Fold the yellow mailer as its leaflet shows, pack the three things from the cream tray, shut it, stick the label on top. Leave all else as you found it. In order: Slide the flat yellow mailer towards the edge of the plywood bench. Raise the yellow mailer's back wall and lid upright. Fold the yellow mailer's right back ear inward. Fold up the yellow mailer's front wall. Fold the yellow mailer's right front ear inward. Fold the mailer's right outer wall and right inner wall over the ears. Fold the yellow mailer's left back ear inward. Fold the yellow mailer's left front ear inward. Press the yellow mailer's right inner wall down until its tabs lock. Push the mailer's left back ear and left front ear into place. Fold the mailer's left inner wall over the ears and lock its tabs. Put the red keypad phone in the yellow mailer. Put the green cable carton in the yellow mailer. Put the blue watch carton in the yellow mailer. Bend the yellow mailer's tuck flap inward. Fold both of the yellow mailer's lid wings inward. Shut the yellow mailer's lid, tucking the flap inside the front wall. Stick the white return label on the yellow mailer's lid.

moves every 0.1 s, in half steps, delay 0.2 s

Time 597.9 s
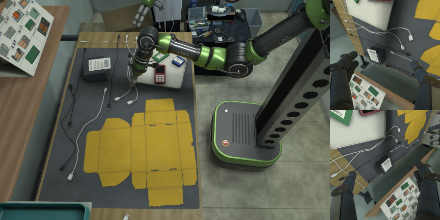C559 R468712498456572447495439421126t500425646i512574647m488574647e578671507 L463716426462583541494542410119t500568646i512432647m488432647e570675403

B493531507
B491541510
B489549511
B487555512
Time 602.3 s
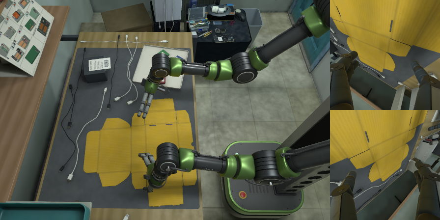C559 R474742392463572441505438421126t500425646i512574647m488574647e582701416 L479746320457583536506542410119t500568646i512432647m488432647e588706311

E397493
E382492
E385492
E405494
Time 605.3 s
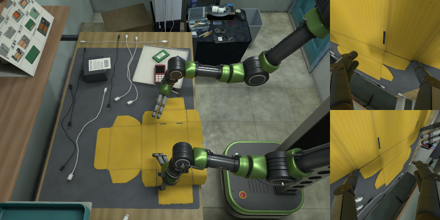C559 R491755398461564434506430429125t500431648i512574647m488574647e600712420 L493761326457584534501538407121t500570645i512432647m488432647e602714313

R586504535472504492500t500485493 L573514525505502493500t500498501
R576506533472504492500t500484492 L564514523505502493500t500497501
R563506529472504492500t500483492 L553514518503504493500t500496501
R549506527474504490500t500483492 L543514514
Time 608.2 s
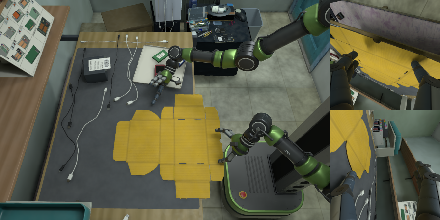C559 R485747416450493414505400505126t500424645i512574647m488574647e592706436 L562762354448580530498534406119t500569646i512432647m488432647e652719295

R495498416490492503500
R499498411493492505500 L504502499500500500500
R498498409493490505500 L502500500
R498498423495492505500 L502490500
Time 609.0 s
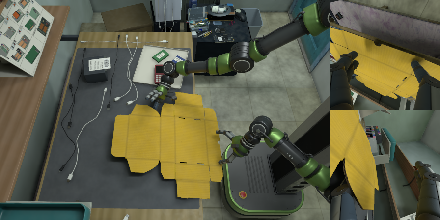C559 R482747393457481412508402517126t500424645i512574647m488574647e583701431 L563765355448580530499534406119t500569646i512432647m488432647e653718293

R502498500 L420468522488506526500
L405494529483508533500
L399510529481510535500
L409526528479510538500
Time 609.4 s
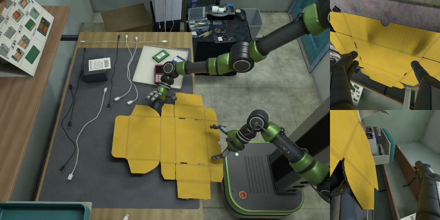C559 R482747393457481412508402517126t500425645i512574647m488574647e583701430 L553757357440575527493528404119t500569646i512432647m488432647e649720298

L436550520481508537500
L466564513483508533500
L489564508486508526500
Rt500500501 L502550502491506518500
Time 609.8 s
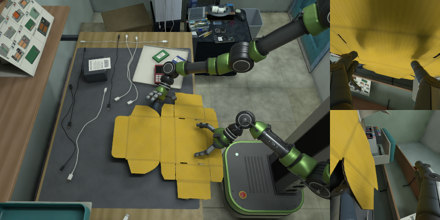C559 R482747393457481412508402517126t500425645i512574647m488574647e583701430 L538763362427564522483514402119t500569646i512432647m488432647e642721304

Rt500500501 L504538499497504509500
Lt500497501
Lt500496501
Rt500502501 Lt500495501
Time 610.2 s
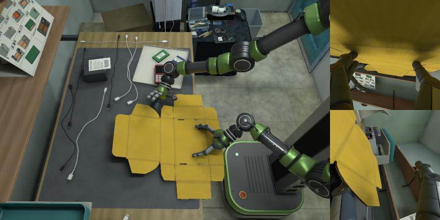C559 R483746393458481412509402517126t500424645i512574647m488574647e583701430 L537766363419556520480506402122t500571645i512432647m488432647e641720305

L501530496
R498496498t500503501 Lt500494502i500501500
R499470494498490500500
R503440491496478501500 Lt500493503
R517412495494474503500 Li500501501
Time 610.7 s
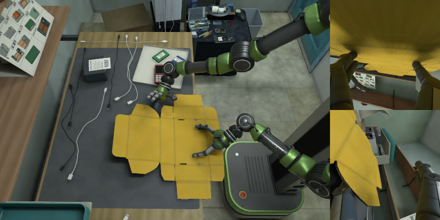C559 R482747393457481412509402517126t500424645i512574647m488574647e583701430 L537766362419555520480506402122t500571644i512432646m488432647e641721305

R536400499492476503500t500503501 Lt500492503i500501501
R561402499492478503500 Lt500491503
R579410500494480503500
R595428500498480500500 Lt500490504
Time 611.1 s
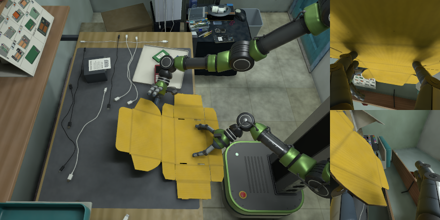C559 R486735393468478408507402521126t500424645i512574647m488574647e584701431 L537766363419555518480504402122t500572644i512433646m488432647e641721305

R605444500500482500500 Li500501501
R613466497500480500500 Lt500489504
R617484496504480499500t500503501
R610504491514480498500 Lt500489503i500503501
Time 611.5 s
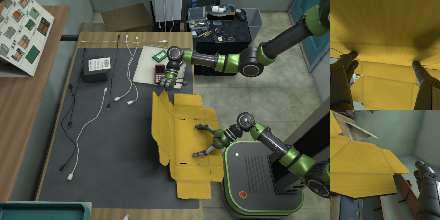C559 R501722393479476405505403523126t500425645i512574647m488574647e596710430 L537766362419555519481504402122t500571645i512432646m488432647e641721305

R597518485526478496500 Lt500494502m500502500
R570526481530480496500t500500501 Lt500493502i500506502m500504501
R542530482528484496500 Lt500491502i500508502m500506501
R522534485524488498500t500499500 Lt500491502i500507502
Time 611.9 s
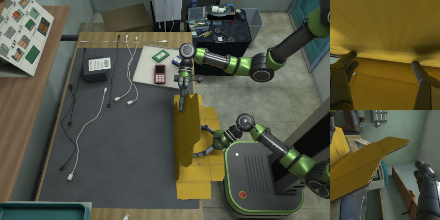C559 R520721392490484402503401516126t500427646i512574647m488574647e609715427 L537767362419555519481506402121t500570646i512431646m488433647e641721305

R514536484524490498500t500498499 Lt500492502m500502501
R503544479530492499500t500497498 Lt500493502i500505501
R492552475538494498500t500496498 Lt500494502i500504501m500498500
R477558471544496499500t500496498 Lt500495502i500503501m500498499
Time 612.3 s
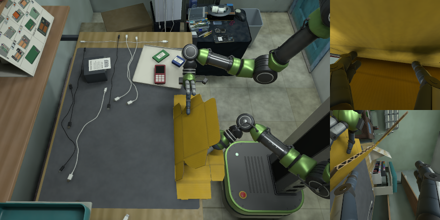C559 R526727389498499400501400501126t500428647i512574647m488574647e611716426 L537767362419555520480507402119t500571645i512432646m488438648e641721305

R469556468546498499500t500495498 Lm500497499
R469550468548500499500 Lt500496501i500502501
R475546467548502499500t500495498
R492546471544510497500t500493497
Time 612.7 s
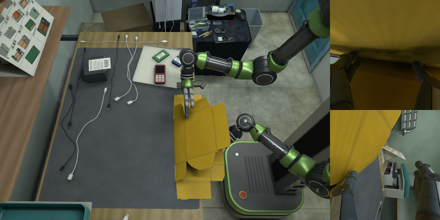C559 R524736384501523403501403477126t500427646i512574647m488574647e608715423 L537767363419555520480507402120t500571645i512432646m488436647e641721305

R502548473540518498500t500491496 Lm500499500
R509554478532526497500t500488495
R511558482526532496500t500485494 Li500501501
R510552486515526494500t500481492 Lt500496502
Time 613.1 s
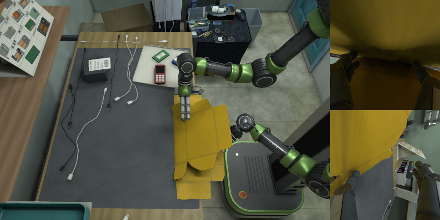C559 R521743380497548413499412452123t500433648i512574647m488574647e607715419 L537767363419555520480507402121t500571644i512432646m488434647e641721305

Rt500476490
Rt500472488
Rt500468486
Rt500465484 Lt500494502i500502501m500501500
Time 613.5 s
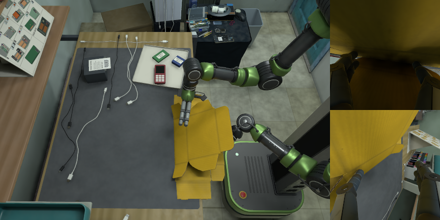C559 R520746379483561422493421440115t500441650i512574647m488574647e612716417 L537767363419555521480507402121t500572644i512433647m488434647e641721305

Rt500463483 Lt500493502i500503501m500502500
Rt500486493i500494500m500494500
R516536496t500499496i500488500m500488500
R516540498494504489500t500500496i500489500m500489500 Lt500495502i500503501m500499500
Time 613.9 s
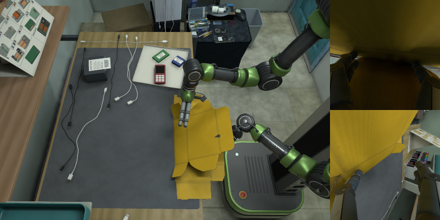C559 R520747378483561422494421439119t500438649i512574647m488574647e612717417 L537767362419555520480507402121t500571645i512432647m488435647e641721305

R515534494t500503497i500490499m500490499
R517530491494504489500t500506498i500489499m500489499 Lt500495502i500502501
R515526492494504489500t500508499i500489500m500489500 Lt500495502m500499500
R513522494t500511499i500488500m500488500
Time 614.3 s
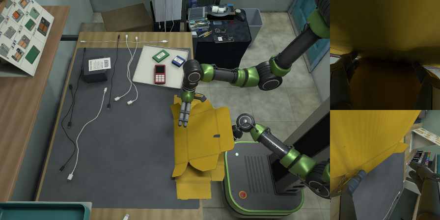C559 R520749379483562423493422438096t500448647i512561647m488561647e613717417 L537767363419556521480507402121t500572644i512433647m488435647e642721305

R510520497497504492500t500505500i500487500m500487500
R508518499t500505500i500488500m500488500 Lt500494502m500501500
R506516499499504494500i500488500m500488500 Li500503501
R506514499t500501501i500499500m500499500
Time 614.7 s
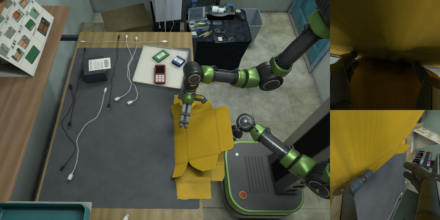C559 R521752379483562423490422439064t500465645i512547647m488547647e613717417 L537767363419555520480507402121t500571645i512432647m488434647e642721305

R506514499499502496500t500507499i500494499m500494499
R506514499499502496500t500513497i500488498m500488498
R504514499501502496500t500512496i500485498m500485498 Lt500495502i500502501
R502512500501504496500t500488503i500498501m500498501 Lm500499500
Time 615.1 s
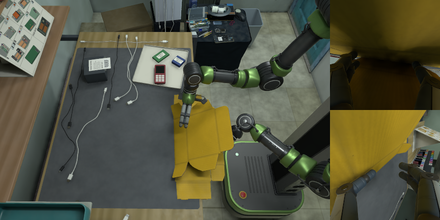C559 R521753379483563424488422438049t500473644i512539646m488539646e613717417 L537767362419555520480507402121t500571645i512432646m488435647e642721305

R500512502t500481504
R502512502500504498500t500477504
R503516506502504498500t500479503 Lt500494502i500503501m500501500
R503518506t500477503 Lt500494502i500504501m500502500
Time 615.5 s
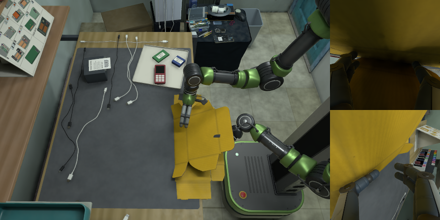C559 R522754379483565426486424437035t500478644i512530646m488530646e613717417 L537767362419555520480507402121t500571645i512432647m488434647e641721305

R503520508502502498500t500475503 Lt500493502
R505520507502502498500t500473502 Lt500494502
R505522509t500471502 Lm500499500
R507524509501502496500t500470502 Lt500496501i500503501
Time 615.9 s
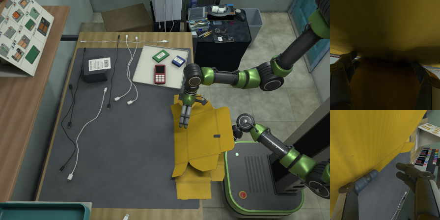C559 R521754380482565427486424436039t500476644i512532647m488532647e613717417 L537767362419555520480506402120t500570645i512431646m488436647e641721305

R507526509503502495500t500467502 Lm500498500
R508526511503504495500t500465501
R508528511503504495500t500463501 Lt500497501
R508530513t500461500 Li500502501
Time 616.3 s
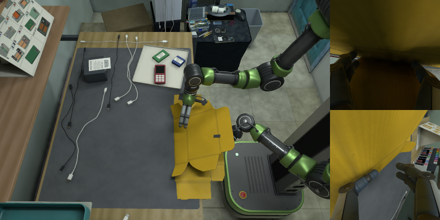C559 R521755380481566428485425435039t500476644i512532647m488532647e614717417 L537767362419555520480506402120t500570645i512431646m488435647e641721305

R510530513503502493500t500459500
R510532513503502493500t500458500
R512534512503502493500
R513528516497500494500t500457500
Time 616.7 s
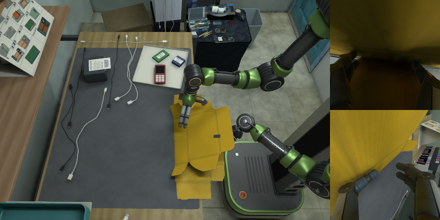C559 R521755381480567429485426434039t500476644i512532647m488532647e614717417 L537767362419555520480507402121t500570645i512431646m488434647e641721305

R513512522486494498500
R514496526474488500500 Lm500499499
R516482528466480501500 Lt500498501
R514476524464474501500 Lm500499500
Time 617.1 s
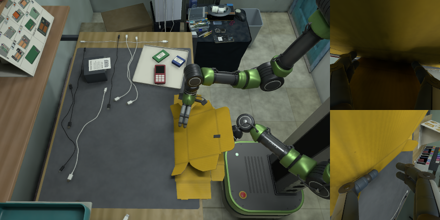C559 R521755381480566428485425435040t500475645i512532647m488532647e614717417 L537767362419555520480506402121t500570645i512431646m488434647e641721305

R505474521464472501500t500468497
R491474520464472501500
R469474521462476504500t500481497 Lm500501500
R445476525461480508500t500488498 Lt500495501i500502500m500502500
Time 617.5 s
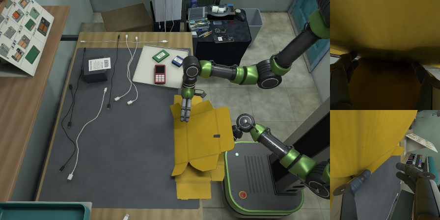C559 R522749384489550414496414450060t500456647i512532647m488532647e612717420 L537767362419555520480507402122t500571645i512432646m488433647e641721305

R424482530462488516500t500497499 Lt500494502i500503501
R414492535469494519500t500507500 Lt500494502i500502501
R412508536477498520500t500514501 Lt500495502i500502501
R426518530484498517500t500519501 Lm500499500
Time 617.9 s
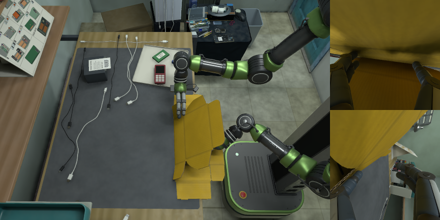C559 R515745387499530405505405470075t500440645i512532647m488532647e601713424 L537767363419555520480507402121t500572644i512432646m488434647e642721305

R450516520492500511500t500518501 Lt500496502
Rt500513500 Li500501501
hold
Rt500504500
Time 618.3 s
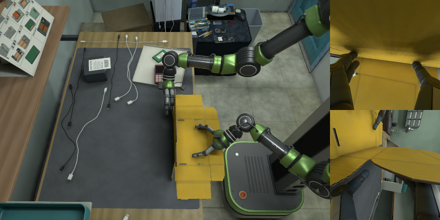C559 R502746392499519402515403482056t500459646i512532647m488532647e589706428 L537767363419556520480507402121t500572644i512432646m488434647e642721305

Rt500502500 Lt500495501i500502500
Lm500501500
Lt500494502i500503501
R498504500 Lt500495502i500502501
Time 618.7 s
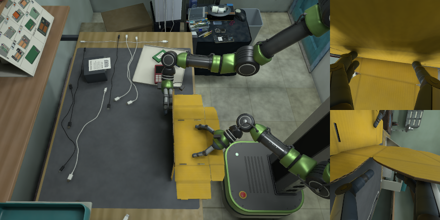C559 R501746393498518402516403481049t500466646i512532647m488532647e589705429 L537767363419556520480507402121t500571644i512432646m488434647e642721305

R496504501
R496504501 Lt500496502m500499500
hold
hold
Li500501501
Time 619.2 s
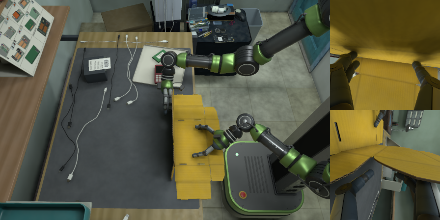C559 R501747393498519402516403481049t500466646i512532647m488532647e588705429 L537767363419556520480507402121t500571644i512432646m488435647e641721305

hold
Lt500496501
R494518511500500502500 Li500502501
R488540530499500504500 Lt500495501m500501500
R491552550497500507500 Lt500496502
R503552562497500509500
R525538557503502510500 Lm500499500
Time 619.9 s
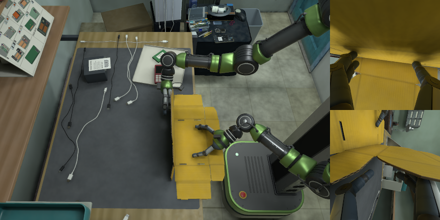C559 R500749395498518402517403482049t500466646i512532647m488532647e587704430 L537767362419555520480507402121t500571644i512432646m488434647e641721305

R549522541509504509500 Lt500496501i500501500
R569510526515504508500
R575502517518504509500 Lt500495502i500502501m500501500
R583504498520504511500 Lt500495502m500501500
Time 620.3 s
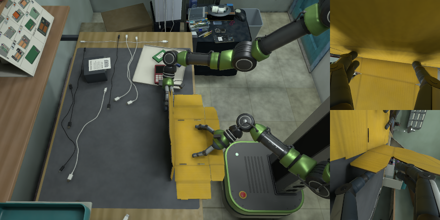C559 R503756404496519402522404481049t500466646i512532647m488532647e589705433 L537767363419556520480507402122t500572645i512432646m488434647e642721305

R587508473522506513500 Lt500496502i500502501
R584514443526508512500 Lm500499500
R571514420528510514500 Li500501501
R544514406528508512500 Lt500496501
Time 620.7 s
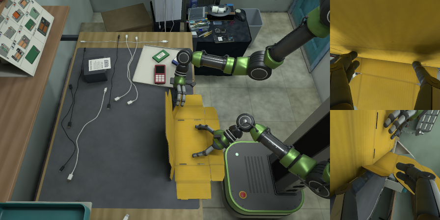C559 R517757405492530405527409469049t500467646i512532647m488532647e608715428 L537767363419556520480507402121t500571645i512432646m488434647e642721305

R519510402522508509500 Li500501501
R490504410t500500499 Lt500494502i500502501m500501501
R468496420 Lm500501500
R452494438498498500500 Lt500495502
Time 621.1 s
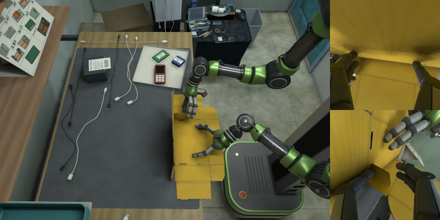C559 R526760391484545412531418453049t500467646i512532647m488532647e626720421 L537767363419555520480507402122t500571644i512432646m488433647e641721305

R447500456494498501500 Lm500501500
R460504474
hold
R508498511500500500500t500500501
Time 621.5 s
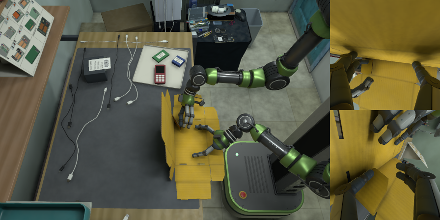C559 R520759379483545412532418452049t500467645i512532647m488532647e621719419 L537767363419555520480507402121t500571645i512432646m488434647e641721305

R540494534502500500500
R550490565500500500500t500499501 Lm500499500
R544488590494498499500
R542488605490496498500 L501514496
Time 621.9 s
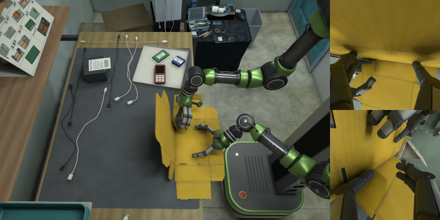C559 R520759380483544412532418453048t500467645i512532647m488532647e621719419 L537767362419555520480507402121t500571645i512432646m488434647e642721305

R553492607491498495500 L501496496m500501500
R565492605489500494500 L496478484498498486500t500494502i500503501
R572492602484502488500 L490462471498494474500t500494502i500504501m500502500
R586494586478502485500 L485460454497490466500t500501500i500500499m500498500
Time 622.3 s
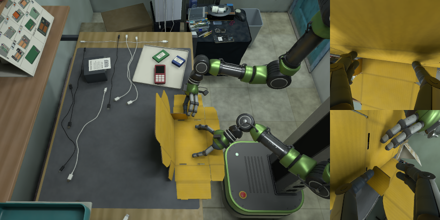C559 R528757396485541410531416456049t500466646i512532647m488532647e627720422 L537766362420557520480507402121t500570645i512432646m488434647e642721305

R601500564475504484500 L482474438496488460500i500498499m500498499
R613506539475504484500 L479488428494486460500
R617510523475504484500 L476494423494484458500i500499500
R616518515475504484500 L478498420494484458500
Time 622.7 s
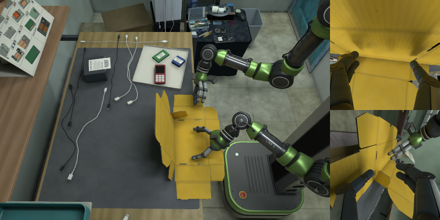C559 R542756412486532406524409466049t500466646i512532647m488532647e633721422 L534762356430570515486507401117t500567646i512434647m488433647e640721307

R611532509475504484500 L476496421494484458500
R580556496473504484500 L476498421494486460500
R542580482473504484500 L476500421494486460500
R505574451475502484500 L477516429494484458500
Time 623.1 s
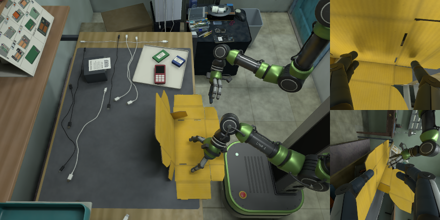C559 R562758415485519403514403479049t500466646i512532647m488532647e643721417 L531761342448585507496506400119t500569646i512433646m488433646e634721311

R486548419477502483500 L479532442492484459500
R480520394482502487500 L484548462493488469500
R480504384487504492500 L493556479
R488496407 L501546492
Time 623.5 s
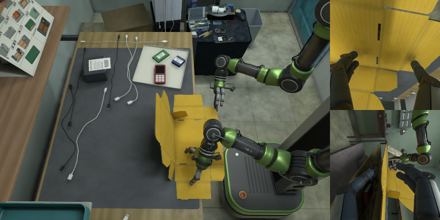C559 R565769408485505401504400494049t500466646i512532647m488532647e643721417 L527764330470595500506502400119t500569646i512433647m488433646e622719315

R494496444498502498500 L506540497498498498500
R495500479 Li500505502
Li500505503
Lt500499500i500506503
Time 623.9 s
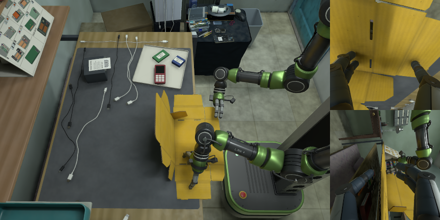C559 R564769392483500401501400500049t500466646i512532647m488532647e646720416 L526767328476597499509501400121t500569646i512429645m488433646e617718316

L506538497
Li500507503
Li500508504
R496498499 Lt500498501
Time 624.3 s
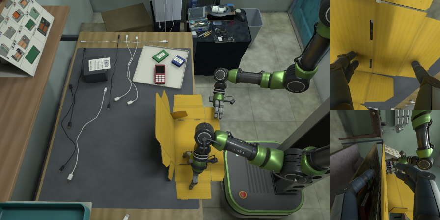C559 R563770392483500401500400500049t500466646i512532647m488532647e646720416 L526767328477597500508502400121t500569645i512429645m488433646e617718316

Li500509504
hold
Li500510504
Li500511504
hold
Lt500497501i500512504
R497496496502500500500
R497480492510504498500 Lt500497502i500513504
